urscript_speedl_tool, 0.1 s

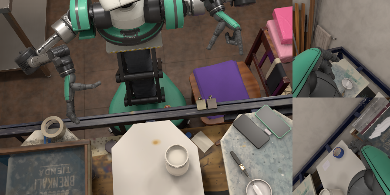R -311 1217 553, 84 36 -41, -53 38 -75, 96, tips 15 -36 106, 21 130 107, 4 130 109, -13 130 105, -31 125 83. L 185 1149 720, -21 53 -82, -95 10 31, 71, tips 15 12 123, 16 -104 124, 6 -43 75, -10 -40 68, -22 -38 62. Camera 1657, -8 90 42, 100 9 0

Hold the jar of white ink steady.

speedl(in_tool([-0.035, 0.027, 0.085, 0.05, 0.00, -0.12]), a=5) # right
rq_move(0) # right
set_thumb([0.000, 0.000, 0.000]) # right
set_index([0.000, 0.000, 0.000]) # right
set_middle([0.000, 0.000, 0.000]) # right
set_ring([0.000, 0.000, 0.000]) # right
set_little([0.000, 0.000, 0.000]) # right
speedl(in_tool([-0.024, -0.034, 0.100, -0.22, -0.28, 0.56]), a=5) # left
rq_move(92) # left
set_thumb([0.000, -0.020, 0.005]) # left
set_index([0.000, 0.018, 0.007]) # left
set_middle([0.000, 0.000, 0.000]) # left
set_ring([0.000, 0.000, 0.000]) # left
set_little([0.000, 0.000, 0.000]) # left
